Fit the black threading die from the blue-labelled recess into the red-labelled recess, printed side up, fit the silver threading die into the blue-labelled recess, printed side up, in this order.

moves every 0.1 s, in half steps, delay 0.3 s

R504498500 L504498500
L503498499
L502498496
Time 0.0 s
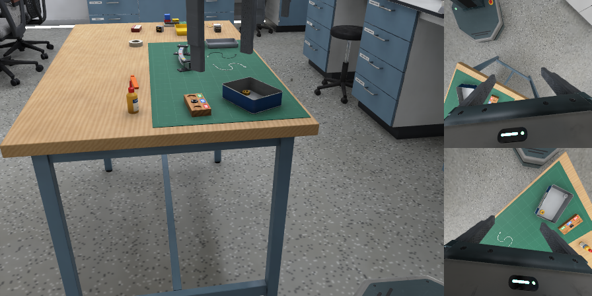C529 R539567571500600500437500423128e623513581 L501556430500600500437500422128e527477349

L499496493500498500500
L497496488502496501500
L493496480501494503500
L491498475501494503500e508508482
L487498469502492501500e511506479
L487500464502490501500e511510474
L485502459502488501500e512518468
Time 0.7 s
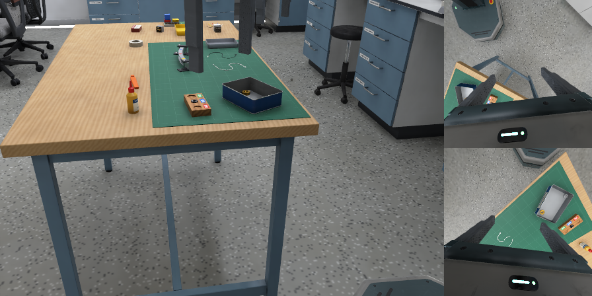C529 R539567571500600500437500423128e623513581 L500556428500600501438501421128e527478347

L485504454502488501500e513522464
L484506450504488502500e516528461
L485508448504488500500e517532460
L487514449504488500500e515538459
L487518449505488498500e515542461
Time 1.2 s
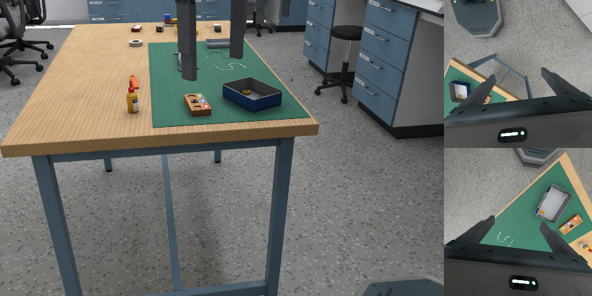C529 R539567571500600500437500423128e623513581 L497556420499600503444502417128e530482340

L489524450505486498500e514546462
L492528453506486496500e513550464
L495534456506488496500e510558467
L496538464506490496500e505566472
L498544469507492494500e504568476
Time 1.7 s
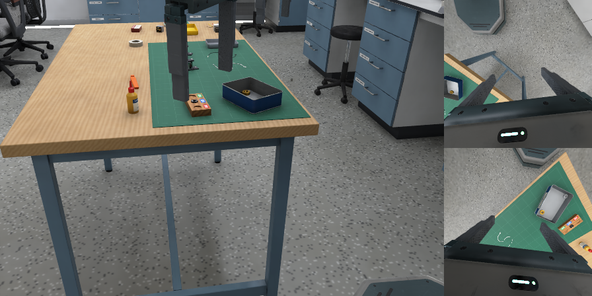C529 R539567571500600500437500423128e623513581 L493560409500600507452506412128e534491330

L500548478508494492500e502568481
L503552488508496492500e497576488
L505554498506496492500e492580494
L506556507506498492500e487582501
L508558517506502492500e483588510
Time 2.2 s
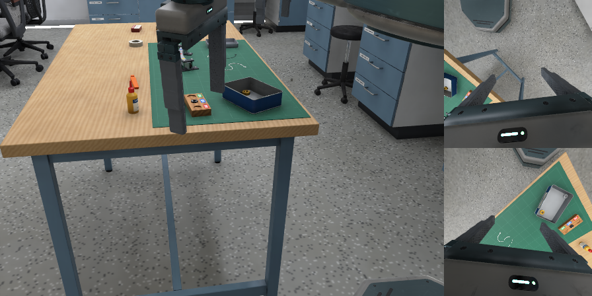C529 R539567571500600500437500422128e623513581 L491569402503599513459513410128e536507323

L510556528506506492500e475596518
L511554540505508493500e470598529
L510550552505510493500e466594538
L508546562504512495500e463588547
L508540569504514495500e459576556
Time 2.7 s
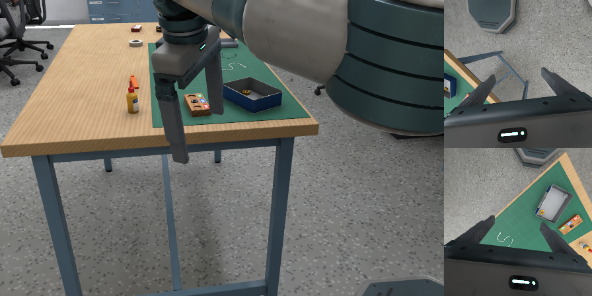C529 R539567571500600500437500423128e623513581 L492581404510598518461520410128e534522323

L509534576502516496500e455564564
L510528578501516498500e452552571
L510520583500518500500e453546574
L508514584499518502500e454540578
L508508584498520504500e455530579
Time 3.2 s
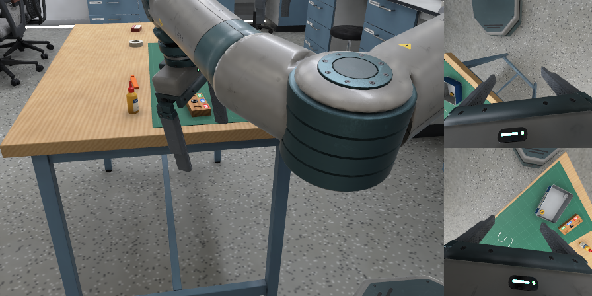C529 R539567571500600500437500423128e623513581 L493591417516597520454525415128e527539332

L508504584498520506500e454516583
L507498579495520507500e457510581
L508492577494520508500e458502582
L505488574493520510500e462496579
L505486570493518510500e464490578
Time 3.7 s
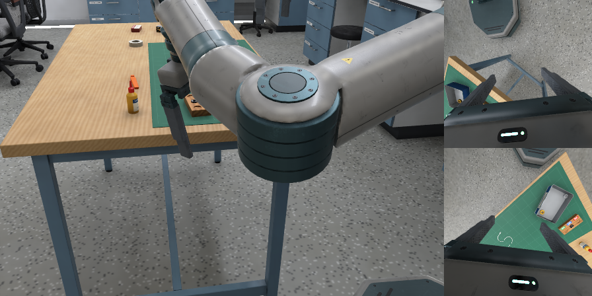C529 R539567571500600500437500423128e623513581 L494595435518597516442524422128e517546348

L505482565495518511500e469488574
L504480558495516511500e472484571
L503478554493516512500e475480563
L501478548493514512500e478478562
L503478545493512512500e480480561
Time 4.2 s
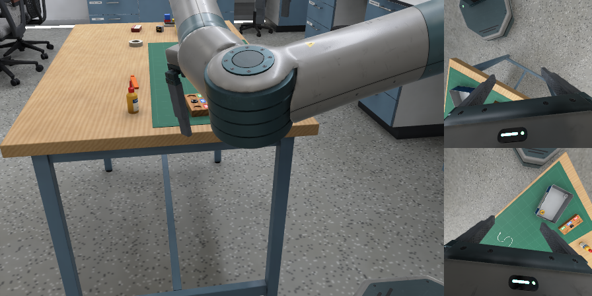C529 R539567571500600500437500423128e623513581 L495593450513599509430516430128e509545364

L501480538493512510500e484478554
L502482531496510509500e487482545
L502482527496508509500e490480535
L501484522497506507500e492484529
L501486518498506506500e493488525
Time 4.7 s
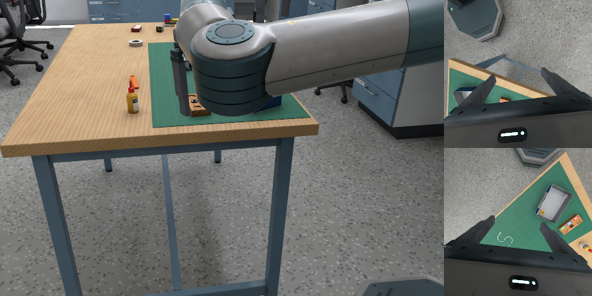C529 R539567571500600500437500423128e623513581 L495589460506600503422506437128e505540376

L503490514498504504500e495492522
hold
L503496503499500502500
hold
hold
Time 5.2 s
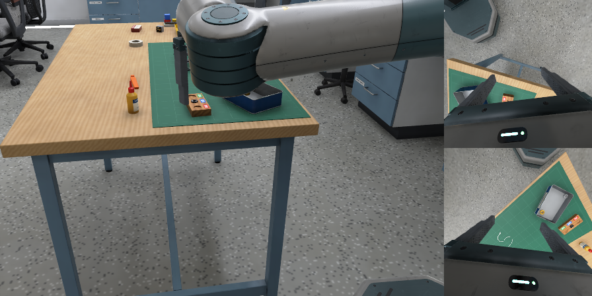C529 R539567571500600500437500423128e623513581 L494586465501600501419501441128e503537382

hold
hold
L504494500
L506494501
hold
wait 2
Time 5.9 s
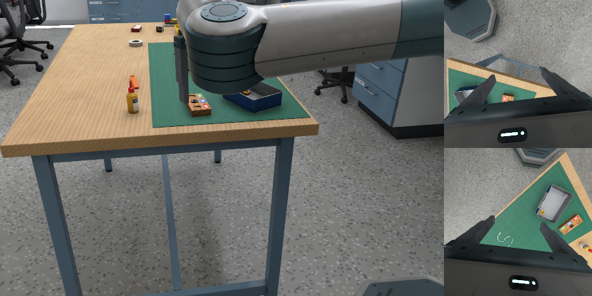C529 R539567571500600500437500423128e623513581 L494586466500600500419500441128e503536382

L500500511500500500495
L496502524500500500480
L491508553
L487512577500500500480
L481516601
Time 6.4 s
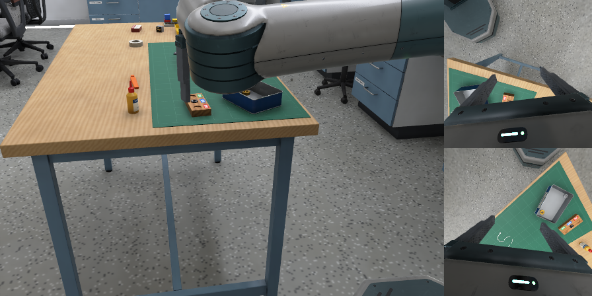C529 R539567571500600500437500423128e623513581 L494586466500600500419500441110e503536383

L477518614499500502481
L477520621
L476520622501500503481
L476520622501500503500
L474522622501500503485
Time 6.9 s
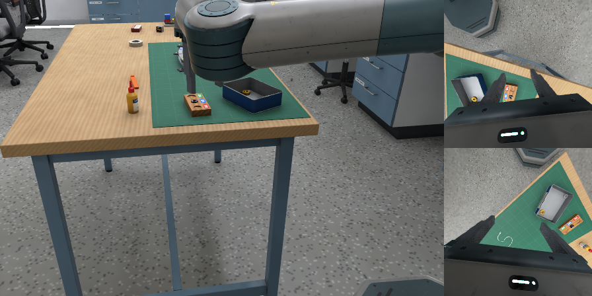C529 R539567571500600500437500423128e623513581 L490589485501600500419501441069e501538399

L475528615e528498629
L479538604501500503496e531502620
L484550578e529510591
L490560550
L494556524
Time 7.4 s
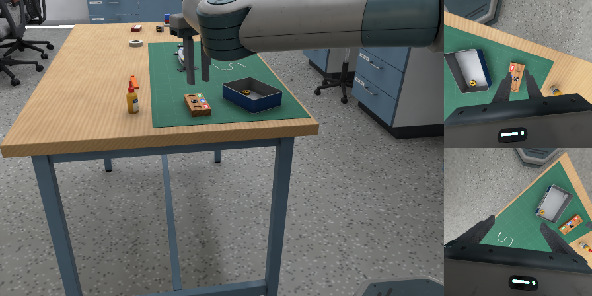C529 R539567571500600500437500422128e623513581 L485595510501600499419500441031e505539426

L499546508
L500526500
hold
hold
L503498499
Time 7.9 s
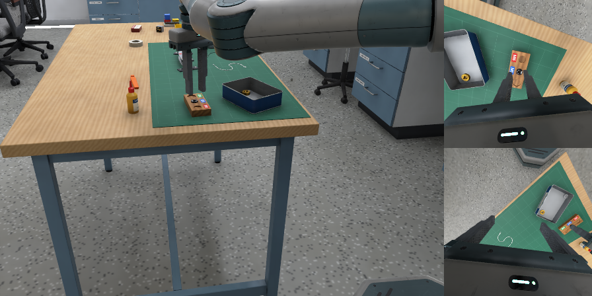C529 R539567571500600500437500422128e623513581 L482606519500600499419500441031e509542438

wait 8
L501498498
hold
hold
hold
L500506496
L498514495
L497522492
L498524495
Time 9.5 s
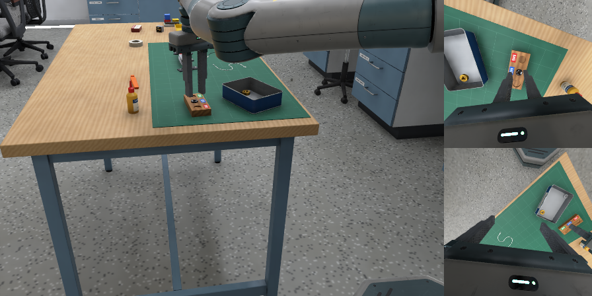C529 R539567571500600500437500423128e623513581 L482607519500600500419500441031e509543438

L500520496
L501514498
hold
hold
L503500499500500500470
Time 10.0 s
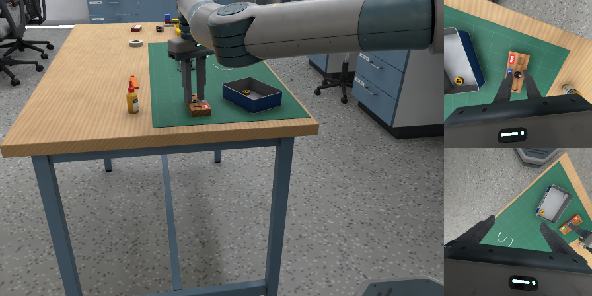C529 R539567571500600500437500423128e623513581 L481612518500600500419500441031e509545437

hold
hold
hold
hold
hold
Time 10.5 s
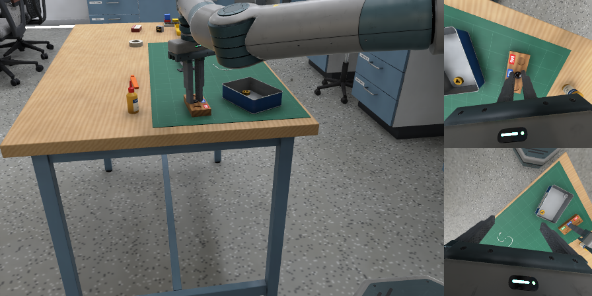C529 R539567571500600500437500423128e623513581 L482612519500600500419500441019e509546438

L501492498
L502484496
L506476485
L510472472
L515478454
L519490445
L516504452
L511512470
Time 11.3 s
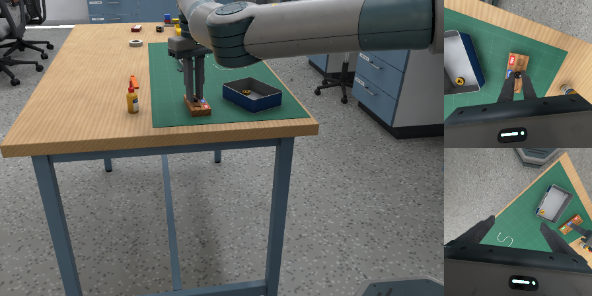C529 R539567571500600500437500422128e623513581 L482609517500600500419500441019e508545435

L505512487
L503506497
hold
R503498499
hold
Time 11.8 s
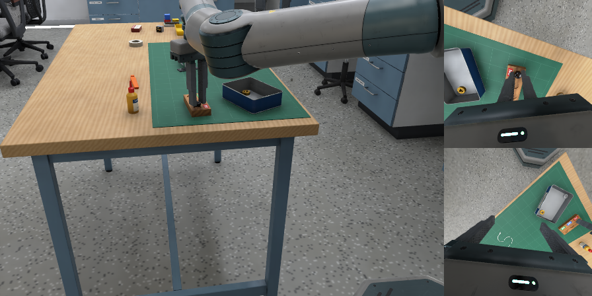C529 R539567571500600500437500423128e623513581 L484610509500600500419500441019e506547426

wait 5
L503500499
L502504501
L501508498
L501508498
L503506499
L503504499
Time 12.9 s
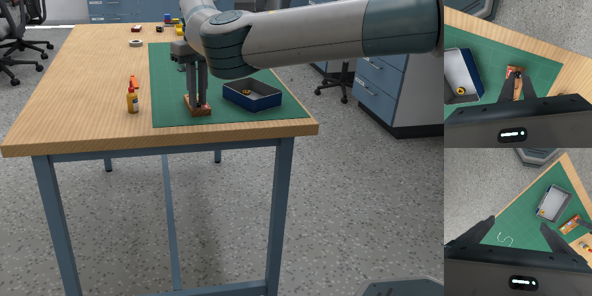C529 R539567571500600500437500422128e623513581 L484611509500600500419500441019e506547426

hold
hold
hold
hold
L503498499500500500510
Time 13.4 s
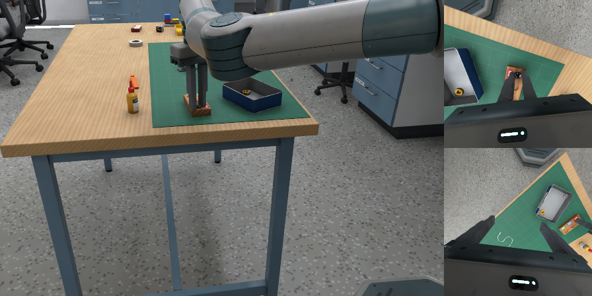C529 R539567571500600500437500423128e623513581 L484612509500600500419500441019e506548426

L503496499500500500509
hold
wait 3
L503486499e499488508
L503472499
L508448501
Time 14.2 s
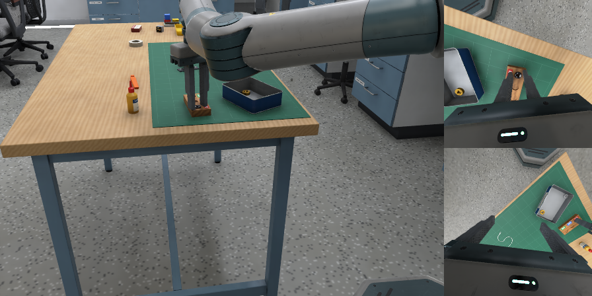C529 R539567571500600500437500423128e623513581 L484612509500600500419500441028e506548426

L522430505500500500492
L554432512
L585448519500500500493
L610474523
L620488525500500500495
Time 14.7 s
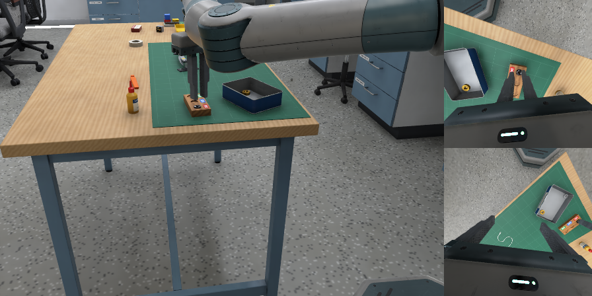C529 R539567571500600500437500423128e623513581 L486604509500600500419500441020e505544426

L623496527e512512533
L622498526500500500494e514512539
L613506525e516514539
L598516520
L564524512
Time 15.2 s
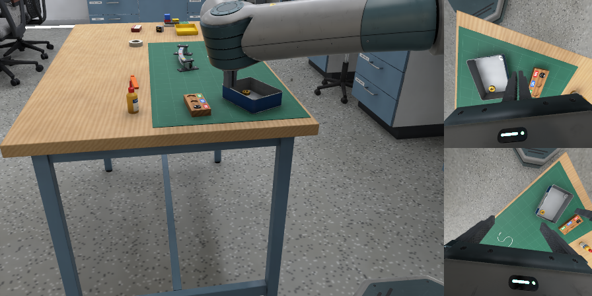C529 R539567571500600500437500423128e623513581 L509599515499600500419499441000e506544429

L534526506
L513520501
hold
hold
hold
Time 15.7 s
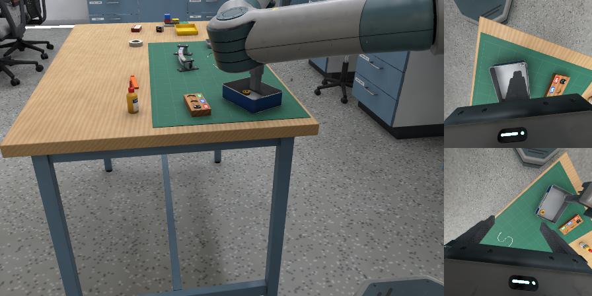C529 R539567571500600500437500422128e623513581 L524603518499600500419499441000e509547435

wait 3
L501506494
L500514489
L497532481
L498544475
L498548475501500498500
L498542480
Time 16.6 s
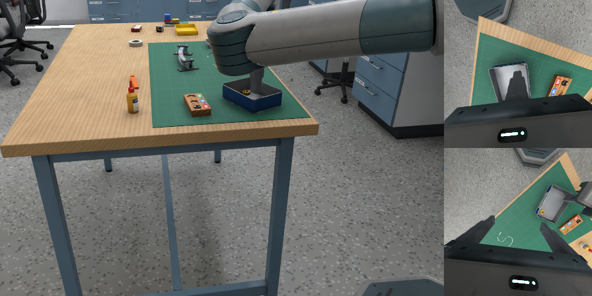C529 R539567571500600500437500423128e623513581 L524605518499600500419500441000e509549435

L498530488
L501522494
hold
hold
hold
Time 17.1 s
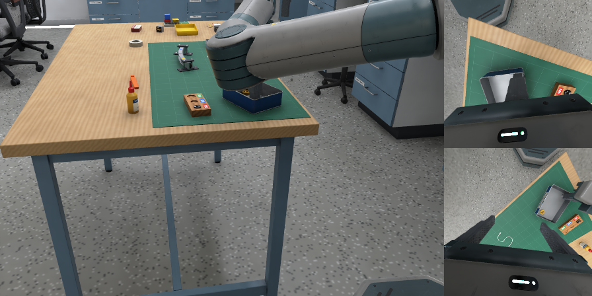C529 R539567571500600500437500423128e623513581 L523614514500600500419500441000e509554430

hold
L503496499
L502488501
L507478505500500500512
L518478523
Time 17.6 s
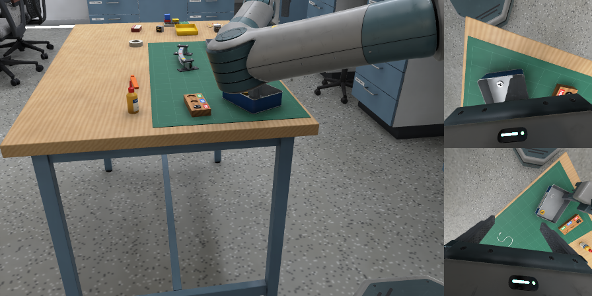C529 R539567571500600500437500423128e623513581 L523615513500600500419500441000e509555429

L533486540500500500516
L537494546
L530498537
L519498521
hold
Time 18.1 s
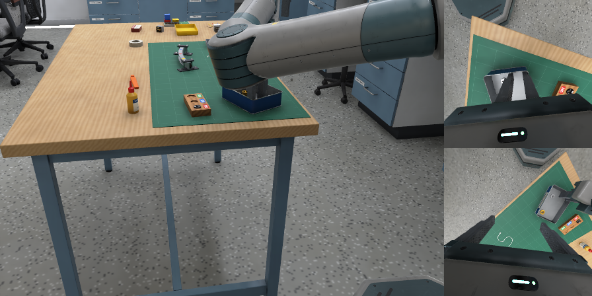C529 R539567571500600500437500423128e623513581 L526613516500600500419501441028e510554433

hold
hold
L501498498
hold
hold
